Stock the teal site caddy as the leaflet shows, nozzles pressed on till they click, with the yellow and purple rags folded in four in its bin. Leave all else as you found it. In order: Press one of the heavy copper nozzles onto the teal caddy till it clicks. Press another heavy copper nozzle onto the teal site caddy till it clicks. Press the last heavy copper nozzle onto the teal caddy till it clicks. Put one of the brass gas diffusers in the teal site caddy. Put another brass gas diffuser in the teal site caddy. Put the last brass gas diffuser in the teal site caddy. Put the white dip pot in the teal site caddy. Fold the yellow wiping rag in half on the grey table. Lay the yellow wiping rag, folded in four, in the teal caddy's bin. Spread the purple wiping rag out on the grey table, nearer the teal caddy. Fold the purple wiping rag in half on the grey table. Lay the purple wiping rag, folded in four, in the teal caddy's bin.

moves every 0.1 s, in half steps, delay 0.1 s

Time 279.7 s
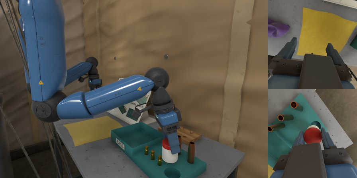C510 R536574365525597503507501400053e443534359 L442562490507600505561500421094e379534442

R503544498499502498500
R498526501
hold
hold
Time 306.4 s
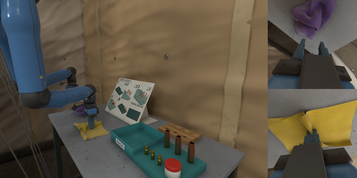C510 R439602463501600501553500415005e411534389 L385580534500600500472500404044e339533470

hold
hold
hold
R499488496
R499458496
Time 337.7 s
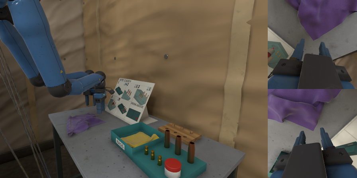C510 R448585490500600501517499599048e420529415 L421585528500600500401500517048e357528480

hold
hold
hold
R498520497500498500500 L495520497500498500500
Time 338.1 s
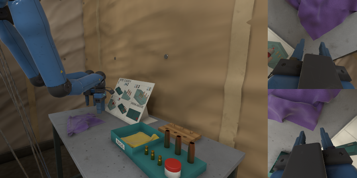C510 R448585490500600501517499599048e420529415 L421585528500600500401500517048e357528480

R498542494 L492542493500496500500
R497554492498496501500 L491552492500496500500
R498556494500496500500 L491552492500496500500
R499548496 L493546495
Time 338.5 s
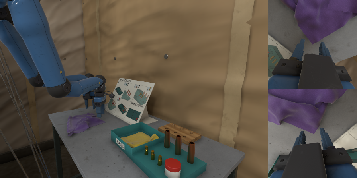C510 R448596489500600500514500599048e420529414 L420595526500600500401500514048e356529479

R499536496500498500500 L496536498
R499530498 L500530500
R500526500 L500526500
R500516500 L500516500
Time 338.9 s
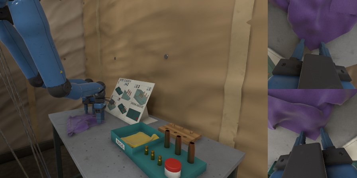C510 R448602488500600500513500599048e421529415 L419602526500600500401500514048e356528479

hold
hold
R500516500500500500494 L499512498498500501494
hold
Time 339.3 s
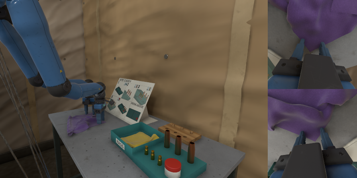C510 R448602488500600500513500599048e421529415 L419602526500600500401500514048e357528479

hold
hold
R500516500500500500494 L499512498500500500494
R502516499500500500494
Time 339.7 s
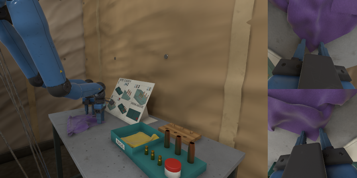C510 R447602488500600500513500599040e421529415 L419602526500600500401500514037e357529479

R500514497500500500494 L497512500498500501494
R500514497500500500494
R500516500500500500494 L500512500500500500494
R500516500500502500494
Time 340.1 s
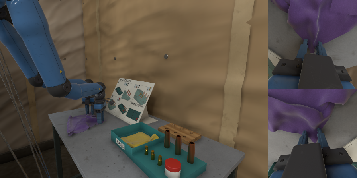C510 R447602488500600500513500599029e421529415 L419602526500600500401500514026e357529479

R502514499500502500494 L498512501498500501494
R502516499500500500494
R500516500500500500494 L500512500500500500494
R500516500500500500494
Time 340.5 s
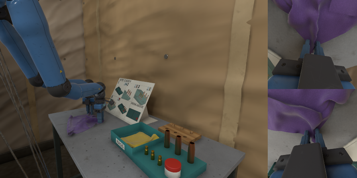C510 R448602488500600500514500599018e421529415 L419602526500600500401500514014e357528479

R500516497498500501494 L497512500500500500495
R500516497498500501494
R502516499500500500496 L499512498498500501497
R500514497500500500497
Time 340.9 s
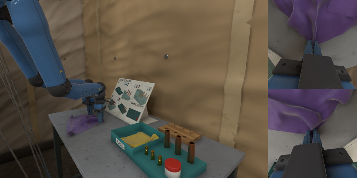C510 R447602489500600500514500599009e421529415 L419602526501600500401501513003e356529479

R500516497 L500512500498500501497
R500516497498500501497
hold
L497512500500500500504
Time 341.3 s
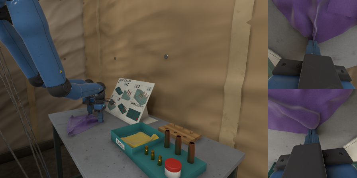C510 R447602488500600501514499599003e421529415 L419602526500600500401500513003e357528480

hold
hold
R500516497499500498504
hold
